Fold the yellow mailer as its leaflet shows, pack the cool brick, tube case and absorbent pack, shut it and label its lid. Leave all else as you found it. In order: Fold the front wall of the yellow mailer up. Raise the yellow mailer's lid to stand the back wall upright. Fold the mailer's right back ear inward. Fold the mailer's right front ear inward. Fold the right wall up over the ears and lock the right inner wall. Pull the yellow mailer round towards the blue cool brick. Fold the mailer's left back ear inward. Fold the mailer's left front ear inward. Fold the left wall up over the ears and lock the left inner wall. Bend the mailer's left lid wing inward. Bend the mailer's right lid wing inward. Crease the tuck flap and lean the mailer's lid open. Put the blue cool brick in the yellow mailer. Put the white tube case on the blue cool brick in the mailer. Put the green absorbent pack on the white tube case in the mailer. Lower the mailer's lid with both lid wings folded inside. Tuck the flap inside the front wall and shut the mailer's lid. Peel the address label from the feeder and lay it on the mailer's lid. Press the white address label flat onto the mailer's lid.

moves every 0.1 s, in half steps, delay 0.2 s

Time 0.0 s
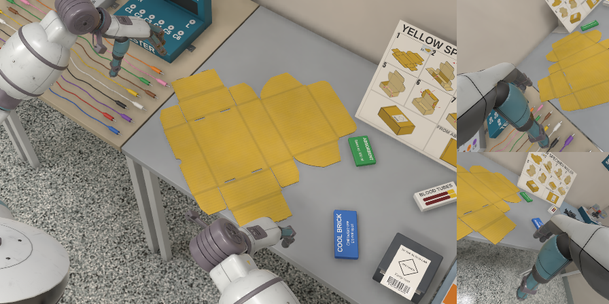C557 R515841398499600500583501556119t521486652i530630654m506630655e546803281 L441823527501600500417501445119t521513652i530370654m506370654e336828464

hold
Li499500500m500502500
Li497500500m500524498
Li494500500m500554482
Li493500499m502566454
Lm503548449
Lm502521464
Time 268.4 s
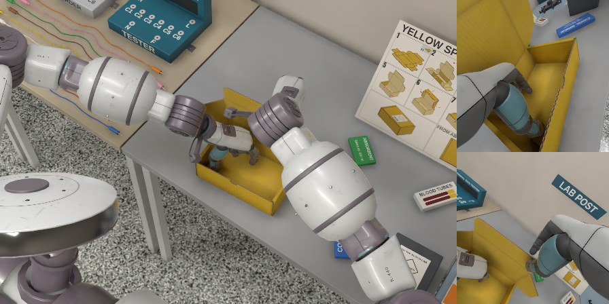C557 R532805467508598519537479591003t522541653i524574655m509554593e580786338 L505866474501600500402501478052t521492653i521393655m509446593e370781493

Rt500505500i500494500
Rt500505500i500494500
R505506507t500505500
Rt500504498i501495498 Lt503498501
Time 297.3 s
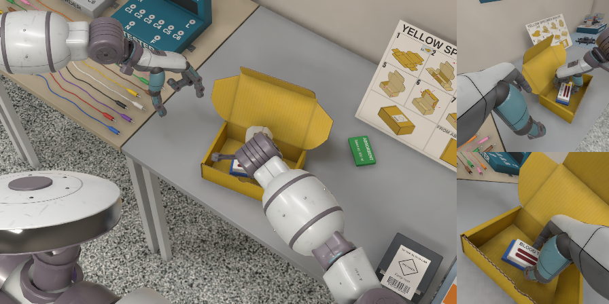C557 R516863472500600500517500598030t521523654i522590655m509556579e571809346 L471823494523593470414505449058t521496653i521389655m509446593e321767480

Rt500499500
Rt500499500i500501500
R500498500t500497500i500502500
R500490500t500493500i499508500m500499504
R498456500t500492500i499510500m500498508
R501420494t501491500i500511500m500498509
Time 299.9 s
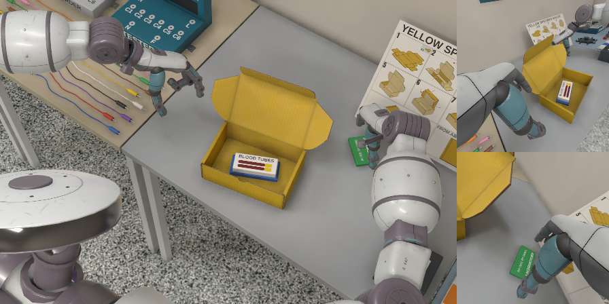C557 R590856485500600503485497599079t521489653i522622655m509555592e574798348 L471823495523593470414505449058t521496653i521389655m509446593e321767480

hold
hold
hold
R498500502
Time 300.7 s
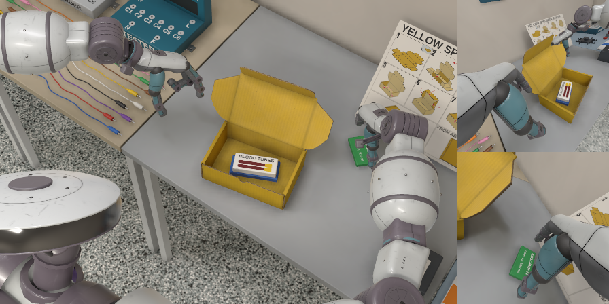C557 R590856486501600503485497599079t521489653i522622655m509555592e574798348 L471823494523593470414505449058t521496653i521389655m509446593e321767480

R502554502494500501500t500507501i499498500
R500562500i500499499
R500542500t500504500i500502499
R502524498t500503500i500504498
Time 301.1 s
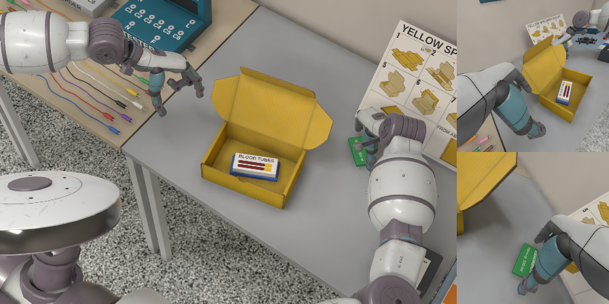C557 R590863486500600501485500599071t521494654i521616656m509555592e573800349 L471823494523593470414505449058t521496653i521389655m509446593e321767480

R500510500t500503500i500505498
R500504500t500503500i500510498
Rt500503500
Rt500503500
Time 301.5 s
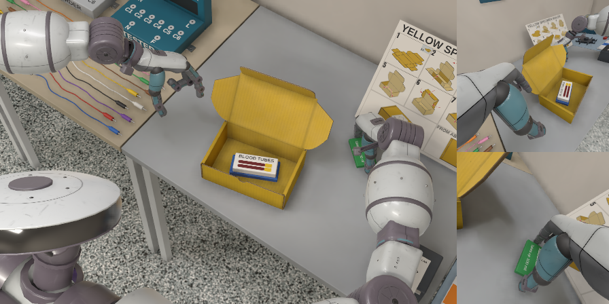C557 R590867486501600500485500599066t521499654i522616657m509555592e572802350 L471823494523593470414505449058t521496653i521389655m509446593e321767480

Rt500503500
hold
Rt500502499
Rt500502499
Rt500503500
Rt500505500
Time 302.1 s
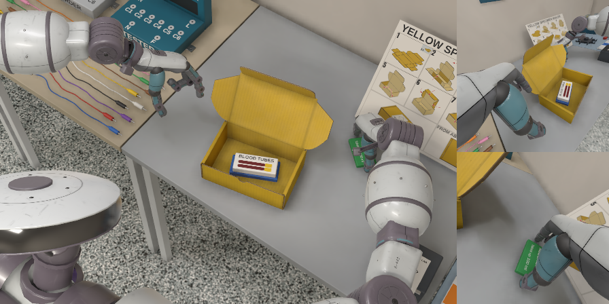C557 R590868486501600500485500599064t522504653i522622655m509555592e572802350 L471823494523593470414505449058t521496653i521389655m509446593e321767480

Rt500506500
hold
Rt500504500
Rt500504500
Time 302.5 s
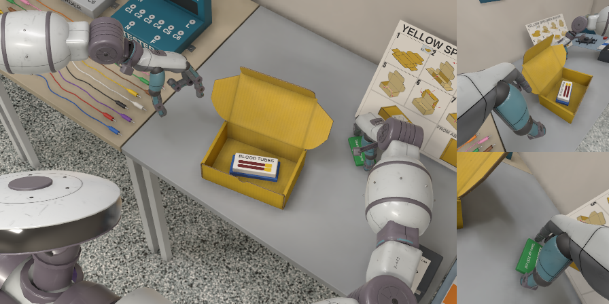C557 R590868486501600500485500599059t522509653i522622655m509555592e572802350 L471823494523593470414505449058t521496653i521389655m509446593e321767480

Rt500504500
hold
R500500498t500501500i500499500
Rt500505500i500494501m500500498
Rt500510500i500490502m500499496
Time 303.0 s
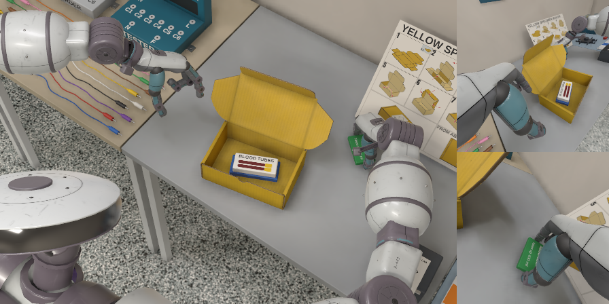C557 R590868486501600500485500599056t522513653i522623655m509555592e572802350 L471823494523593470414505449058t521496653i521389655m509446593e321767480

Rt500512500
Rm500500496
Rt501513499m500500496
R500480498500498500500m500500496
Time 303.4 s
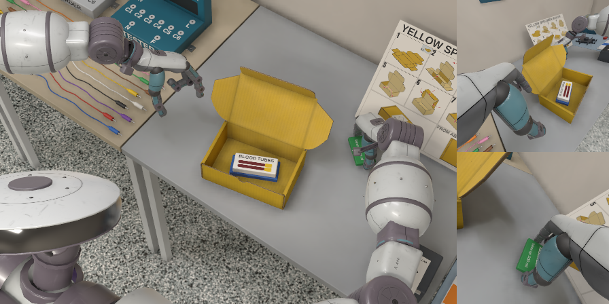C557 R590867486501600501485500599053t521512653i522618656m509554589e572802350 L471823494523593470414505449058t521496653i521389655m509446593e321767480

R500444492498496502500m500500496e512470492
R495408476498488502500e521454478
R484390453498480502500t500511499m500500496e526452457
R468404425500468500500e527466432 L498500498
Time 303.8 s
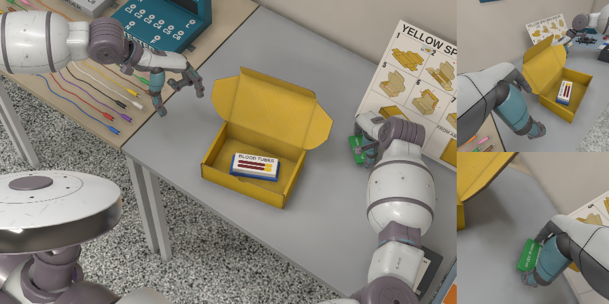C557 R590861485500600500483500599053t522513653i522618656m509554584e574798348 L471823494523593470414505449058t521496653i521389655m509446593e321767480

R453430397500458500500e525480413
R432462384498448502500t501512500m500501498e520492410
R412480390497442503500e513500423
R391486412497440503500e507504448
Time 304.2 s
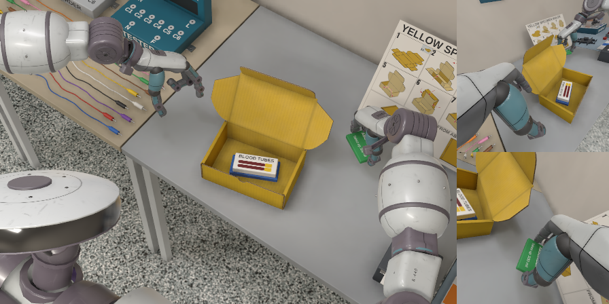C557 R583844468502600500461500592053t521512653i522618656m509554580e579793332 L471823494523593470414505449058t521496653i521389655m509446593e321766480

R375492437498438502500e501508478
R363498471498442502500e494512517
R363502508497450503500e488514555
R366506542497458503500e482516588
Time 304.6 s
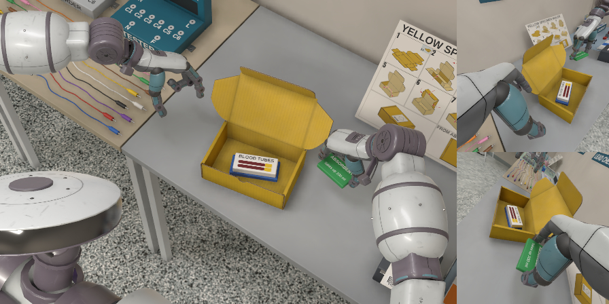C557 R561841452502600501427501569054t522512653i522618656m509555579e580794325 L471823494523593470414505449058t521496653i521389655m509446593e321767480

R371506565498464502500e476518609
R374506578498470502500e467516620
R377508581498472502500e458514622
R399530566500476502500e457520599
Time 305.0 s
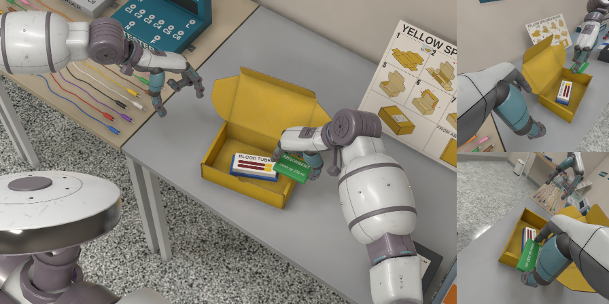C557 R534842460501600500411501546054t522512653i522618656m509555579e575797345 L471823494523593470414505449058t521496653i521389655m509446593e321767480

R433564542500484500500e464534560
R469582518e476540523
R492572507502498500500e487534503
R502542500
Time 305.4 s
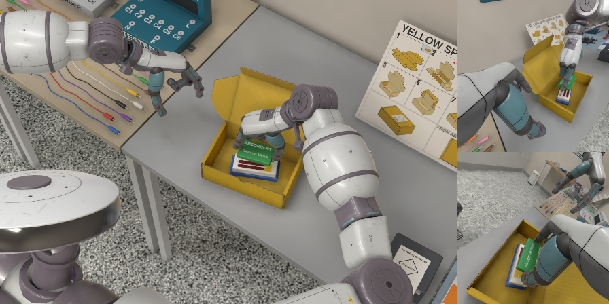C557 R516850472501600499405501533054t522512653i522618656m509555579e568803360 L471823494523593470414505449058t521496653i521389655m509446593e321767480

R500518498
R498504498
hold
hold
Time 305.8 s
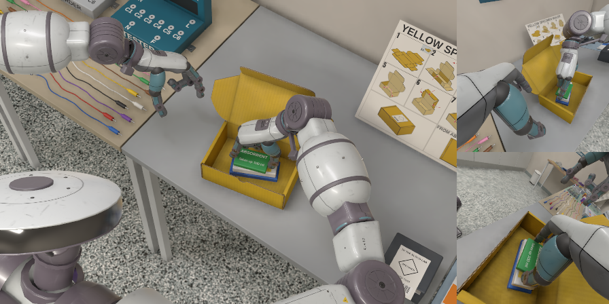C557 R516857472500600500405500532054t522512653i522618656m509555579e567805359 L471823494523593470414505449058t521496653i521389655m509446593e321767480

hold
R502504500t501509500i500496501
R502504502t500503500i500499500
R502504502500502500500t500499500i500501500
hold
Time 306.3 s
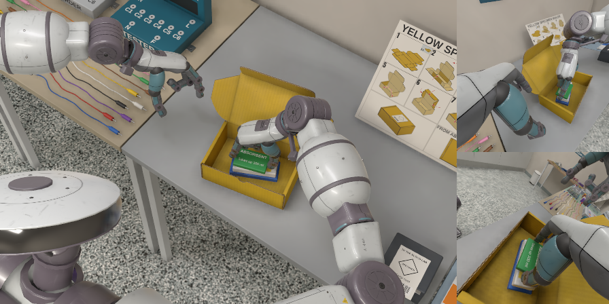C557 R516858472500600500405500532054t522512653i521618656m509555579e567805359 L471823494523593470414505449058t521496653i521389655m509446593e321767480

R502502500t500499500i500501500
Ri500501500
R502500500t500497500i500503499
R500492500t500490500i500507498m500499504
R499462496500506500500t500484500i500510497m500499508
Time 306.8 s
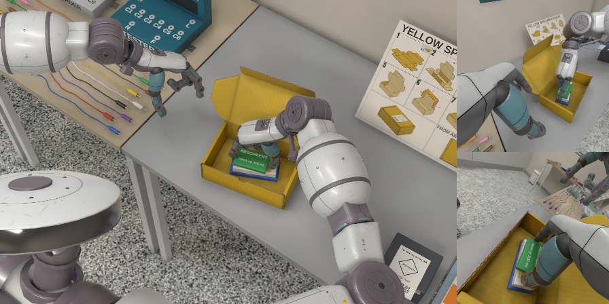C557 R516858472500600500406500533058t522510653i522620656m509555579e567805359 L471823494523593470414505449058t521496653i521389655m509446593e321767480

R500428492500516500500t500485499m500498509
R513414480498534502500t500491500i500504499m500500508e532458458
R528424467495550503500m500501506
R544452459495562505500
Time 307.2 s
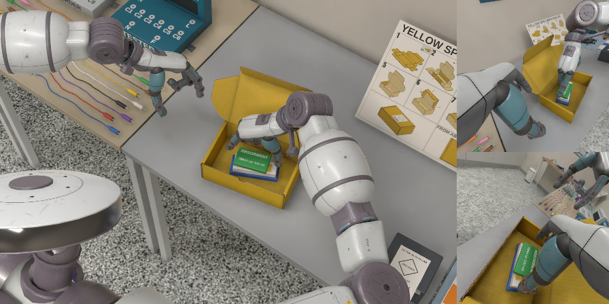C557 R516846471500600500410500543079t521493653i522629653m509553589e570801355 L471823494523593470414505449058t521496653i521389655m509446593e321767480

R553476454496566507500
R556490453498566510500m500500501
R556492453498566510500i500499501e525484399
R554492453498566508500i500498501
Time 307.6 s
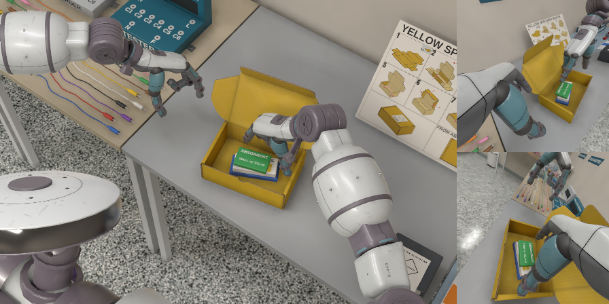C557 R526840462495600497437499578080t522492653i522629653m509555592e577796337 L471823494523593470414505449058t521496653i521389655m509446593e321767480

R556490453498566508500
R564486453499564512500i500498501
R575478457500560516500i500498501
R593460469501542525500
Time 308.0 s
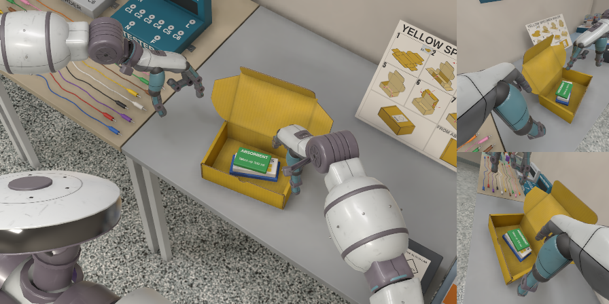C557 R535838454489599499473498596079t522492653i522627654m509554593e580794322 L471823494523593470414505449058t521496653i521389655m509446593e321767480

R604446482501520533500e504478454
R597444495501504533500
R573456502502496527500
R538476504
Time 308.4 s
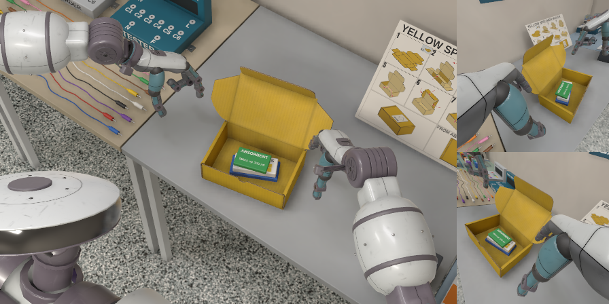C557 R556828448468595504499496600078t522492654i522625654m509554593e582789307 L471823494523593470414505449058t521496653i521389655m509446593e321767480

hold
R500498502500498500500
hold
R500500500
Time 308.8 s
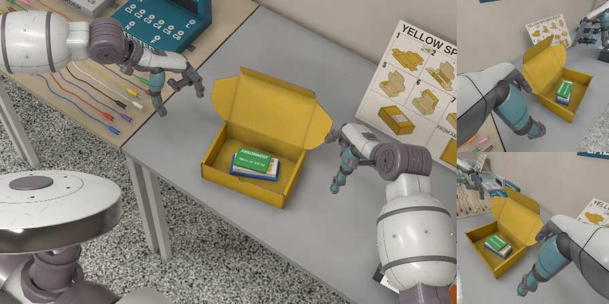C557 R561824449462593504497495600078t522492654i522625654m509554593e582790308 L471823494523593470414505449058t521496653i521389655m509446593e321767480

hold
R510502508498498502500t500502500i500495500 Lt500495500i500502500
R527504526492496507500t500505500i500492500 Lt500492500i500506500
R540506540489492512500t500508500i500490500 L501502513496500501500t500489500i500509500
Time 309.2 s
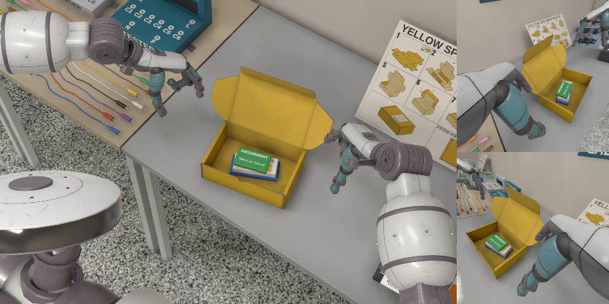C557 R561824449462592503496495600076t522492654i522623655m509554593e582790309 L471823494523593470414505449057t521495653i521389655m509446593e321767480

R547508545487492513500t500510500i500491500 L507504534487502501500t500489500i500510500e520494511
R549508546487492513500t500510499i500490500e493500585 L511506550481502502500t500496500i500509500e528498514
R547506547487492511500t500509499i500489500e491494588 L513504554481502502500t500497500i500504500
R544506549489492512500t500509500i500489500e486492597 L513502554481500502500t500501500
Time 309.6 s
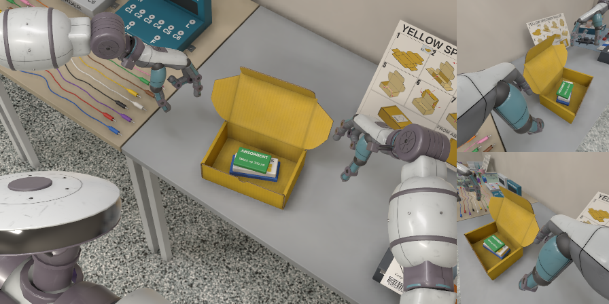C557 R570826457454588493491503600058t522504654i522610655m509554593e581792325 L472824499522591464414501450039t521483653i521401655m509446593e324766482

R543510555487492513500t500510500i500495500 L512506556479500502500t500494500i501507499m500500499
R535512565486492515500t500511500i500495500 L521506560477500501500t500500501i500502500m499500500
R517518582486494517500t499500500 L535512563475500501500t500499500i500502500
R488526590485498519500t500507500i501488499m500500498 L554518559476498499500t500501500i500497500m500500501
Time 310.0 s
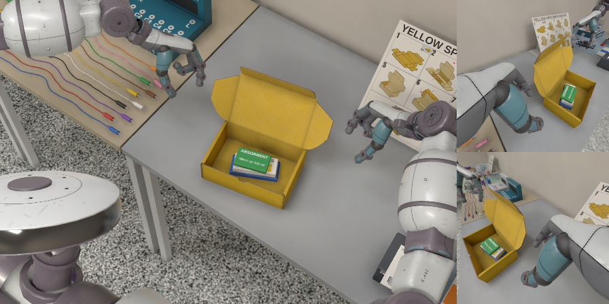C557 R578826468446582483484510598041t522516653i522600655m509554593e576790347 L475824510521585451413492450034t521480653i522406654m509446592e333769485

R459528593490502518500t500501500i500498500m499500500 L575524550476496497500t500499500e594526529
R440526585492506517500i499498500m500500501 L591528535477494495500t500499500i500499500
R436520574495510513500t500501500i499504500e464510560 L598528520481492494500
R442508547496510509500t500501500e483510521 L586518501485490493500
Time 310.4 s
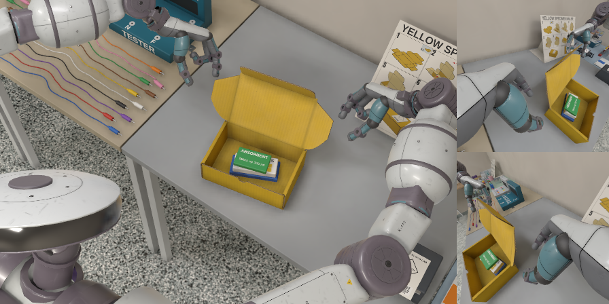C557 R571831486435572477483516597035t522519653i522594655m508554592e565791371 L489828520523574437414485451035t521481653i522404654m508446593e351775491

R451492510499506504500e510512475 L556502478493488496500
R457482482504498501500 L530488459498494498500
R459478474506490499500 L518480455503506495500
R455484482508486500500 L520484457506514493500
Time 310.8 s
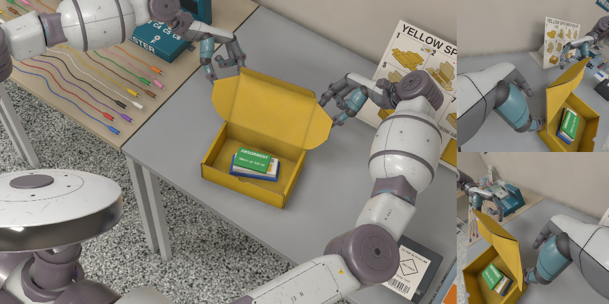C557 R560831490431569478485516598036t521520653i521596654m509554593e565793371 L502829517528568433416484448035t521480653i522404655m509446593e360777493

R454488494508486500500 L523492462508516493500
R456494496511488498500 L526494465508514493500
R456492496511488498500 L527492463510512494500
R464494494509492498500 L521492468508510493500t501500500e512496503
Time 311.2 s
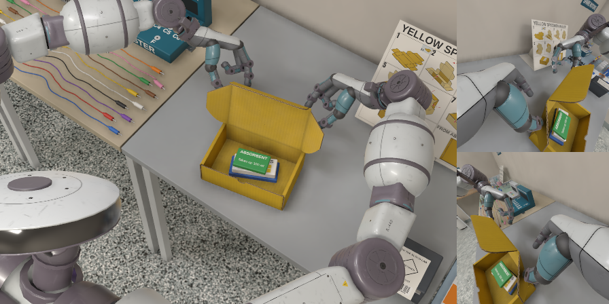C557 R551828488434571476476510597036t521520653i521596654m509554593e566796367 L506827509525570434411490456035t521480653i522404655m509446593e362779493

R478494497 L512494482e506494501
Le502498500
R500500502500500502500t501500500
hold
